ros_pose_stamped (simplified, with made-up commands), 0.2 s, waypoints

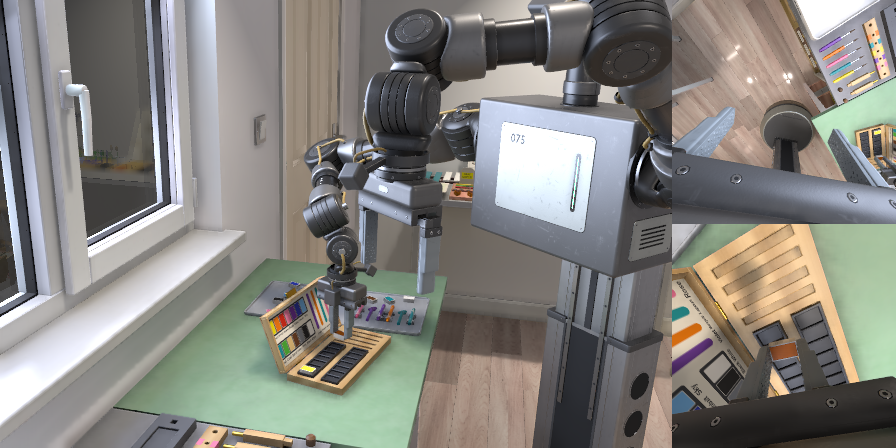R 320 -374 70, 0 1 -100, -33 95 1, 30. L 598 177 457, 0 0 -100, 0 -100 0, 110. Base. Camera 1090 809 756, -51 -81 -29, -85 53 2
right_pose: {position: {x: 0.3201, y: -0.3742, z: 0.0702}, orientation: {x: -0.165, y: 0.986, z: 0.004, w: 0.000}}
right_gripper: {position: 0.0302}
left_pose: {position: {x: 0.5979, y: 0.1773, z: 0.4574}, orientation: {x: -1.000, y: 0.000, z: 0.000, w: 0.000}}
left_gripper: {position: 0.1100}
base: {forward: 0.0000, left: 0.0000, turn_left: 0.000}

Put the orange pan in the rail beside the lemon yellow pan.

right_pose: {position: {x: 0.3717, y: -0.3529, z: 0.0690}, orientation: {x: -0.221, y: 0.975, z: 0.001, w: 0.003}}
right_gripper: {position: 0.0274}
left_pose: {position: {x: 0.5983, y: 0.1775, z: 0.4573}, orientation: {x: -1.000, y: 0.000, z: 0.000, w: 0.000}}
